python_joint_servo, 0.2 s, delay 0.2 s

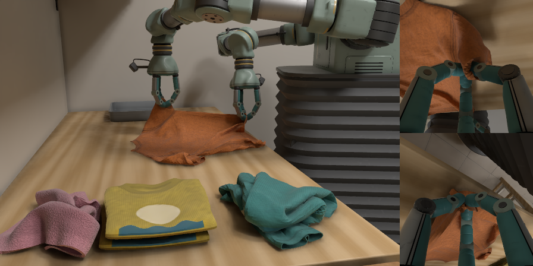R joints 81 27 -90 133 112 -98 25, 322 -37 51, -5 18 -98, -34 92 19, 1, tips 0 -10 145, 6 2 143, -7 5 144. L joints 100 3 -109 64 -102 96 -26, 578 2 95, -1 4 -100, 58 -81 -4, 0, tips 0 9 143, 5 -5 141, -6 -4 142. Torso joints 263. Base. Camera 364 1134 289, 9 -97 -24, -100 -9 0
right.servo_j([1.422, 0.469, -1.567, 2.316, 1.950, -1.712, 0.439])
right.gripper.move(0.001)
right.move_thumb(0.000, -0.010, 0.145)
right.move_index(0.006, 0.002, 0.143)
right.move_middle(-0.007, 0.005, 0.144)
left.servo_j([1.751, 0.052, -1.911, 1.115, -1.783, 1.674, -0.452])
left.gripper.move(0.000)
left.move_thumb(0.000, 0.009, 0.143)
left.move_index(0.005, -0.005, 0.141)
left.move_middle(-0.006, -0.004, 0.142)
torso.move(0.263)
base.move(0.000, 0.000, 0.000)

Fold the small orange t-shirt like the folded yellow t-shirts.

right.servo_j([1.501, 0.374, -1.623, 2.324, 1.993, -1.744, 0.563])
right.gripper.move(0.021)
right.move_thumb(0.000, 0.012, 0.130)
right.move_index(-0.019, -0.011, 0.122)
right.move_middle(0.019, -0.011, 0.123)
left.servo_j([1.761, 0.204, -1.865, 1.325, -1.794, 1.598, -0.356])
left.gripper.move(0.013)
left.move_thumb(0.000, -0.008, 0.132)
left.move_index(-0.015, 0.008, 0.124)
left.move_middle(0.015, 0.008, 0.125)
